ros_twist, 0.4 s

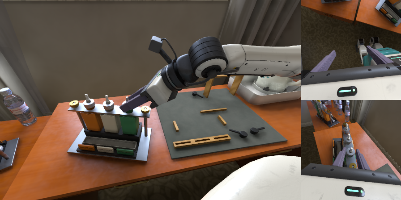R 450 -173 171, 62 42 -66, 56 -83 0, 41. L 280 301 366, 0 0 -100, 0 -100 0, 128. Base. Head -34 37. Camera 142 -48 432, 66 -44 -61, -56 -83 0

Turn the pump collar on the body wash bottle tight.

right_twist: {linear: {x: 0.007, y: -0.001, z: -0.009}, angular: {x: -0.26, y: 0.36, z: 0.00}}
right_gripper: {position: 0.047}
left_twist: {linear: {x: 0.000, y: 0.000, z: 0.000}, angular: {x: 0.00, y: 0.00, z: 0.00}}
left_gripper: {position: 0.128}
cmd_vel: {linear: {x: 0.000, y: 0.000}, angular: {z: 0.000}}
head: {pan: 0.00, tilt: 0.00}
